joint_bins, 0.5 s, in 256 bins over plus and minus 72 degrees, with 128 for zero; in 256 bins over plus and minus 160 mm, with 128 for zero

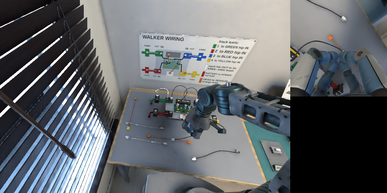R joints 77 -109 9 119 0 52 -66, 374 10 193, 0 0 -100, -13 99 0, 7, tips 0 -14 157, 14 0 158, 0 12 157, -14 0 158. Torso joints 578. Base. Camera 17 178 806, 65 13 -75, 19 -98 0

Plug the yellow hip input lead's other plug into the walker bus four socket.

129 124 127 140 128 117 107 10 128 128 128 128 128 128 128 128 128 128 128 128 128 128 128 128
